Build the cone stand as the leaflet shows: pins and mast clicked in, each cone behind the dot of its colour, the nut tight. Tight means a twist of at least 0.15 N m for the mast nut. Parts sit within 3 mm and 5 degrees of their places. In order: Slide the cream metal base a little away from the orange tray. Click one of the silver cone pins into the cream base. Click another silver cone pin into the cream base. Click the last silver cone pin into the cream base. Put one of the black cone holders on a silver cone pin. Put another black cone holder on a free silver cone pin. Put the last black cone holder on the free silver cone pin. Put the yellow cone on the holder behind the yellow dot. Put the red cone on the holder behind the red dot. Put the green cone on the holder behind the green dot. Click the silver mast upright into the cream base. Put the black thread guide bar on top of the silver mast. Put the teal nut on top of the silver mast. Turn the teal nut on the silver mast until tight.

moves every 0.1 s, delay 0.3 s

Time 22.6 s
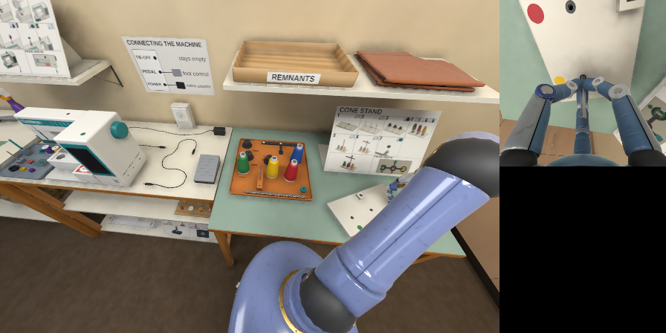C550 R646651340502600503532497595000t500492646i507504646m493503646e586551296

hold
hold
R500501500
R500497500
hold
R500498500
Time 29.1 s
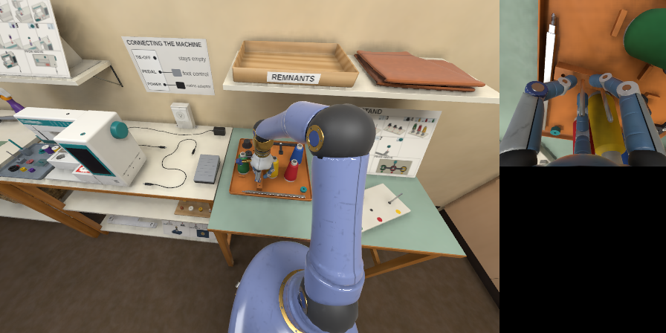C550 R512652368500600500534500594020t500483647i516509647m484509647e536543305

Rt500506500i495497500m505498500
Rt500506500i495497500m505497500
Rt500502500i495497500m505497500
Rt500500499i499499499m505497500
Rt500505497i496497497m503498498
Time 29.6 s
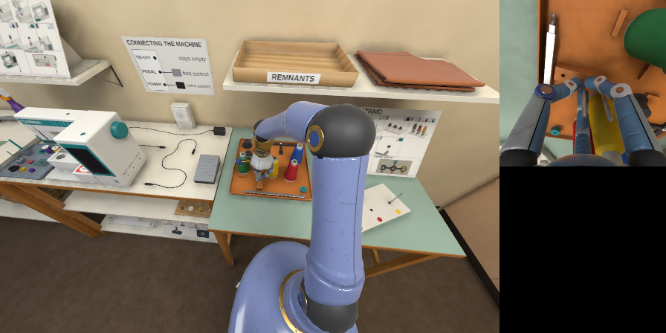C550 R512652368500600500534500594006t500491647i510506647m489506647e536543305

Rt500510496i490494494m508495495
Rt500514493i485492491m512493491
Rt500511495i487493493m510494493
hold
R500499501i488493493
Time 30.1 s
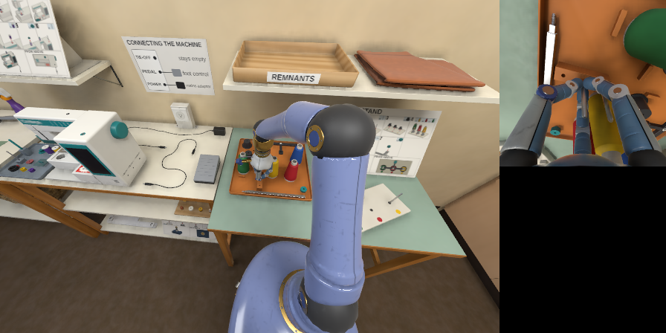C550 R512652368500600500534500594002t500492647i508504647m492505647e536543305

R500493501
R500487501t500511494i488492492m511493493
R500482500t500512493i486491491m513493492
R501479500t500511494i488492492m511493493
R503478498t500510495i488493493m510494494
R506477495
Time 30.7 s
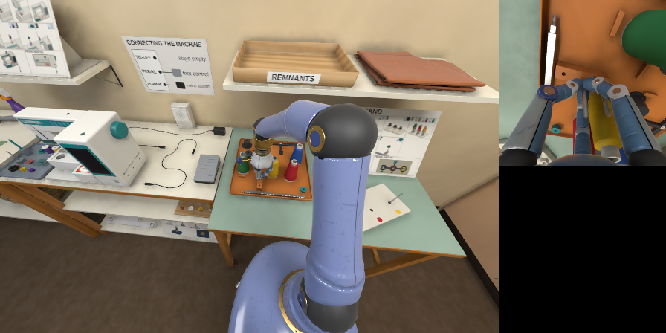C550 R512650368500600500534500594001t500493647i508504647m492505646e536543304

R515479490
R526481486
R538486483
R546491481t500511494i487491491m512492492
R550495482t500512494i485491490m513492491
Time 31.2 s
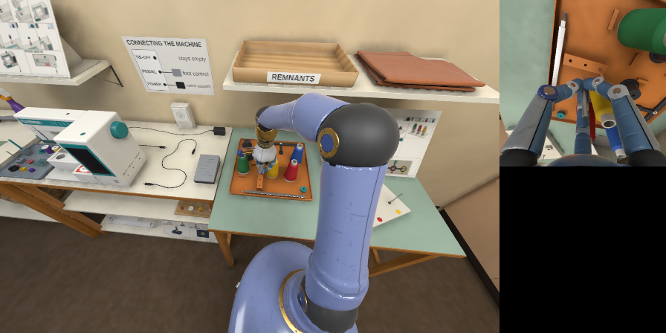C550 R516638366500600500534499594001t500493647i508505647m492505646e538538297

R551497483499500500500t500513493i484490489m515491490
R552499484
R551500484
R551501484t500511494i486492491m513492492
R551501484t500512494i484491490m514492491
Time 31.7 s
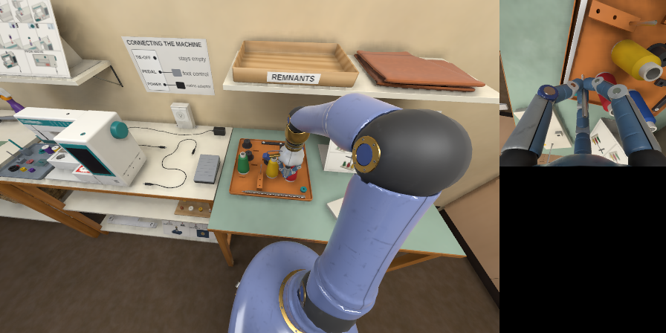C550 R539634357500600500534500594000t500494647i508504647m492505646e544533285

R551501484t500511494i486492491m513492492
R551501484t500510495i487493492m511493493
R551501485t500509496i488493493m511494494
R552501485500500500500t500510495i486493492m512493493
R552501484i487493492
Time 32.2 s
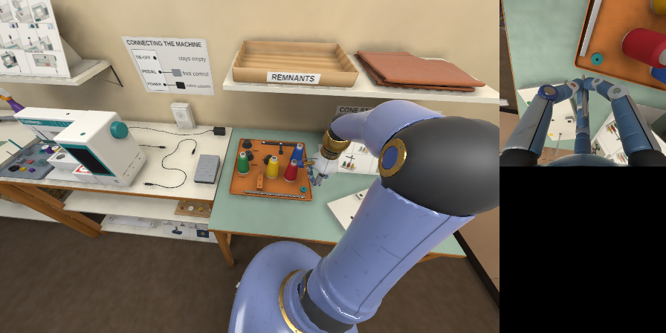C550 R567634348500600500534500594000t500494647i508504647m492505646e549532280

R551502484t500509495i488493493m511494493
R550503485t500510494i486492491m513493492
R551504485t500511494i485492490m514492491
R549506485t500510494i486493491m513493492
R547509486t500511494i484492490m514492491
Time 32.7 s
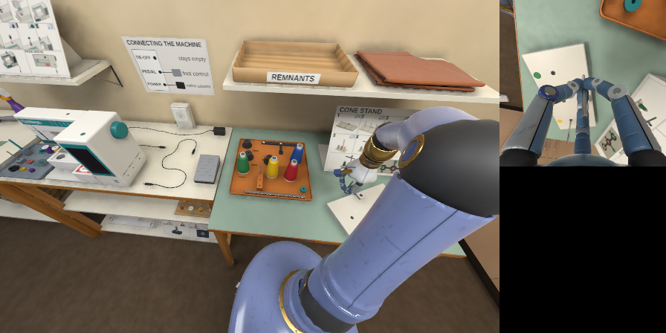C550 R594635340499600500533500594000t500494647i508504647m492505647e556533281

R538514489t500512493i483491489m516491489
R527518491m516491490
R514518495
R505515498i483492489
R501509500t500510495i485493491m513493492
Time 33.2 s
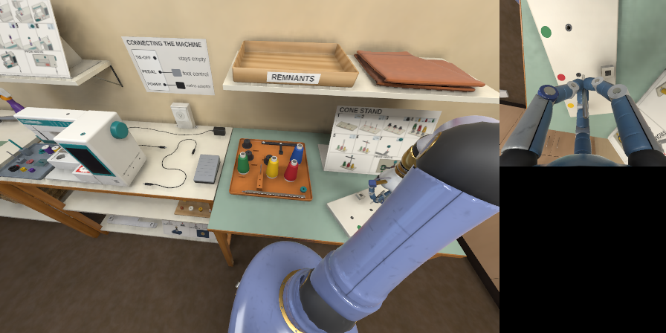C550 R619639333499600500533501594000t500494647i508504647m492505646e567537285

Rt500508496i487495493m511494493
Rm512494493
hold
R499500500
R498503499502500500500
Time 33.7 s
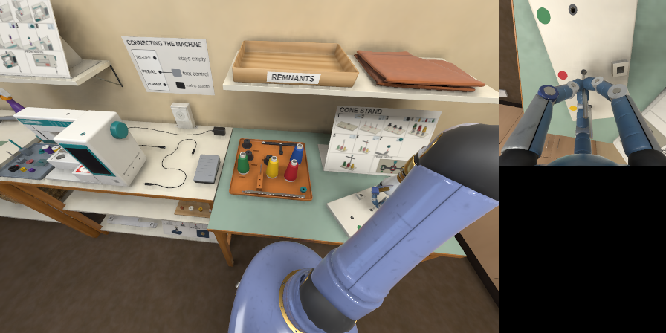C550 R623646331500600500533500594000t500494647i508504647m492505646e571540288

R498506499503500501500
R499505499
R501504500
R501503500
R501503500
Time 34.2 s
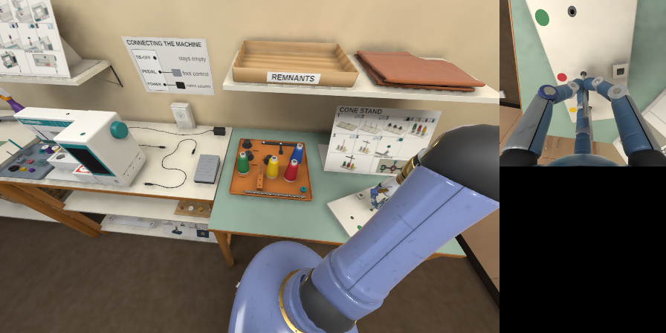C550 R623647331500600502533498594000t500494647i508504647m492505646e571539287

R501502500
R500501500
hold
hold
R500502500
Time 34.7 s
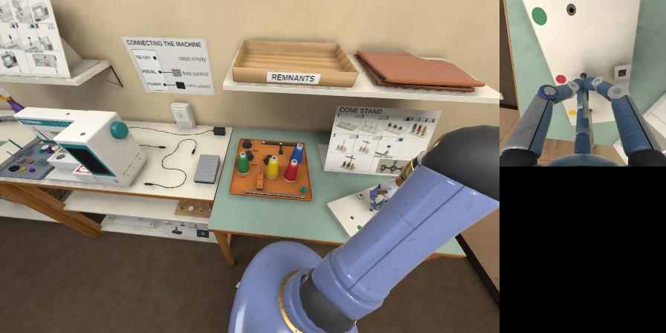C550 R623649331499600502533498594000t500494647i508504647m492505646e572540288

R500505500
R499506500
R499507500i485494491m514493491
R500507500t500510495i483493490m516493490
R500507500t500511494i482492489m517492489
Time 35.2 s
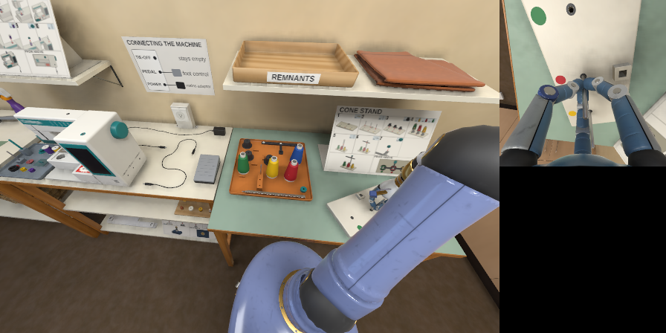C550 R623650331499600502533498594000t500494647i508504647m492505646e572540288

R500507500m516492490
R500508500i482493489
hold
hold
hold
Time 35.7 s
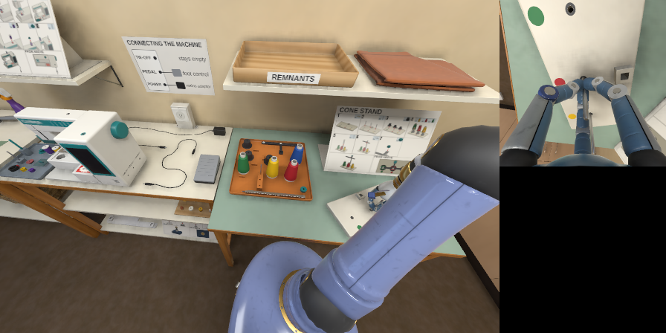C550 R623652331499600502533498594000t500495646i508504647m492505646e573541289

R500500500
R500496500
hold
R500497500t500506497i486496493m513495493
Rt500507496i484495491m514494492
Rt500509496i482495490m516493490
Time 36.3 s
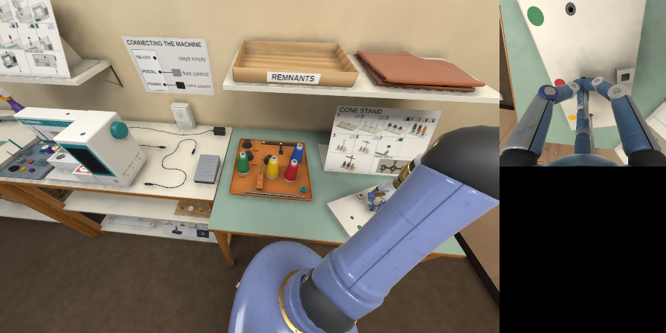C550 R623652331499600502533498594000t500495646i508504647m492505646e573541289

R500500500t500510495i481493488m518491489
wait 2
R500499500i481494489m517492489
Rt500508496i484494491m515493491
Rt500503499i493498497m506497497
R500498501t500499500i501500500m499500500
R500498501500501500500t500499500
Rt500498499i501501499m499501499
R500499500t500498499i501501499m499501499
R500498500t500496499i504503499m496503499
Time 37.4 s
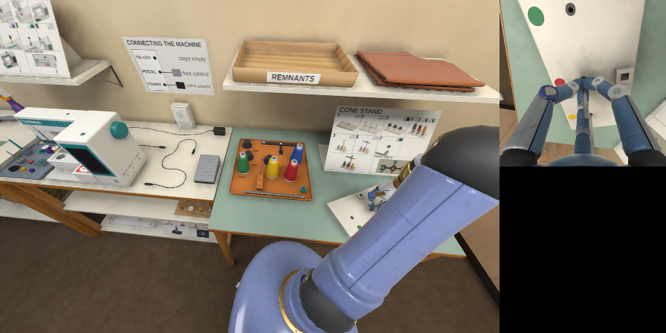C550 R623652331499600502533498594003t500493647i509505648m490506647e573541289

R500489500t500489500i508505500m492505500
R500477500500499500500t500488500i508505500m491505500
R498467501m494503501
R496462502500501500500m498501501
R488466506500504500500
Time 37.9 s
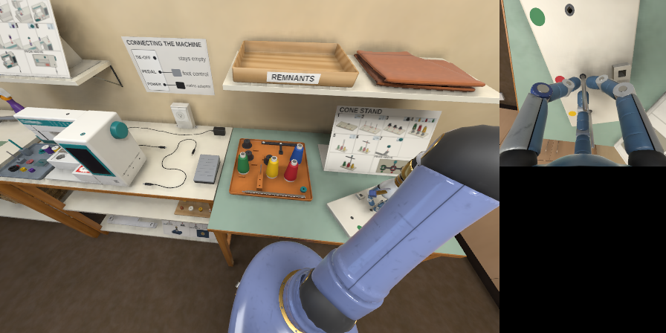C550 R623648331499600502534498594016t500485646i514508647m485509646e572540288

R478472511500506500500m501499500
R466479516500508500500
R456485519500509501500
R451490520501509501500
R451493520501509501500
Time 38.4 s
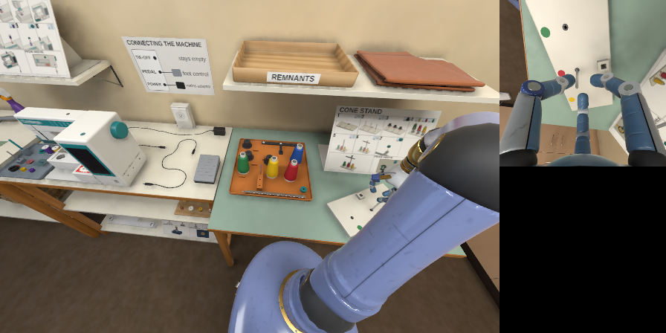C550 R616631335500600503540497592027t500479646i518510647m482511647e564535282

R450495520500509501500
R450497521500509501500
R450498521501508501500
R450497521501508501500
R449497521501508502500
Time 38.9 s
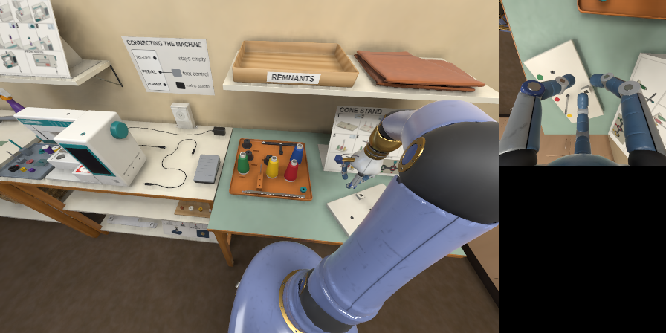C550 R590627345500600504555497584026t500479646i518511647m482511647e554532278

R450498520501509502500
R450498521501509501500
R450498521501508501500
R450498521501508501500
R450498520501508501500
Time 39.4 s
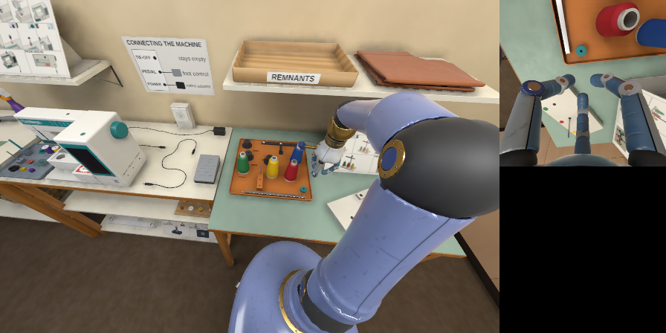C550 R563626356499600505567497574026t500479646i518511647m482511647e548532279

R450499520501509501500
R450500520501509501500
R451502520501509502500
R452505520501509502500
R459510517501508501500
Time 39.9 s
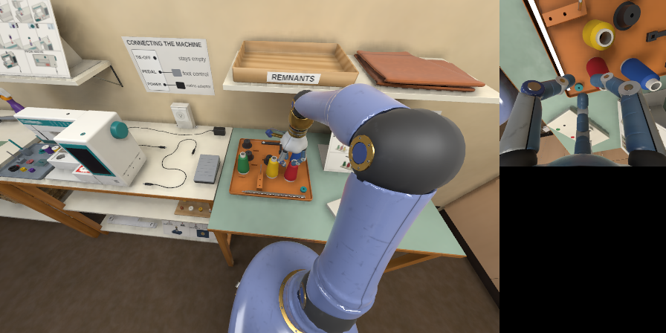C550 R536625367499600507578497562026t500479646i518511647m482511647e543534286

R468514513501508501500
R481516508
R491516503501502501500
R498510501
R500504500
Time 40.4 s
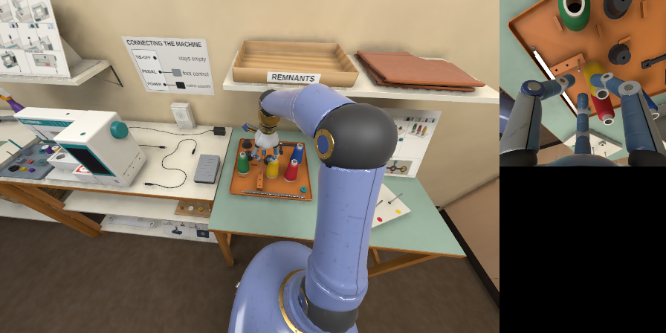C550 R514630376498600507587498549026t500479646i518511647m482511647e536538297

hold
hold
hold
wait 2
R501499499
hold
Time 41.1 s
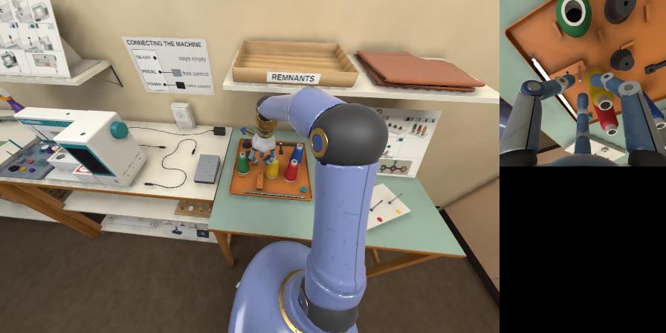C550 R513633376498600508587498549026t500479646i518511647m482511647e535540299

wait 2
R500513499
R500527498
R500535499
R500536499
R500530499
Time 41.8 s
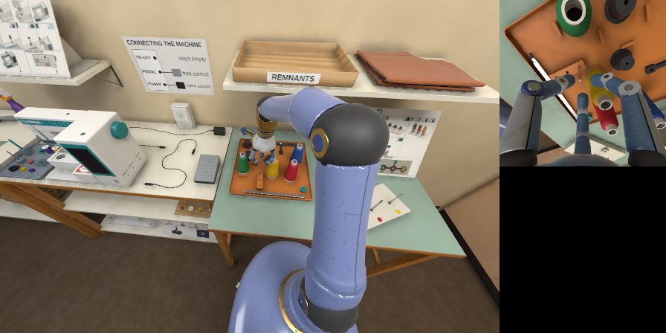C550 R513635376498600508587498549026t500479646i518511647m482511647e535540300

R500520500
R500510500
hold
hold
hold
